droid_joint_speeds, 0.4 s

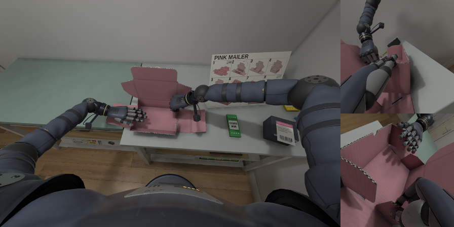R joints 79 27 -114 91 83 -23 -27, 514 -6 855, 24 0 -97, 2 100 0, 0, tips 15 42 124, 16 54 125, 6 45 62, -10 43 56, -22 42 51. L joints 25 50 -44 73 126 -72 -104, 436 236 823, -2 -46 -89, 3 89 -46, 30, tips 55 -104 75, 27 -144 97, 4 -153 102, -18 -145 97, -39 -120 88. Torso joints 761. Base. Head 4 58. Camera 116 3 1458, 53 3 -85, 6 -100 0

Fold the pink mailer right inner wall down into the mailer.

[0.00, 0.00, 0.00, 0.00, 0.00, 0.00, 0.00, 1.00, 0.000, 0.000, 0.000, 0.000, 0.000, 0.000, 0.000, 0.000, 0.000, 0.000, 0.000, 0.000, 0.000, 0.000, 0.000, 0.40, -0.37, -0.12, -0.73, -0.13, -0.36, 0.11, 0.70, 0.004, 0.000, 0.000, 0.001, -0.001, -0.004, 0.000, 0.000, 0.000, 0.000, 0.000, 0.000, 0.000, 0.000, 0.000, -0.001, 0.000, 0.000, 0.000, 0.00, 0.00]
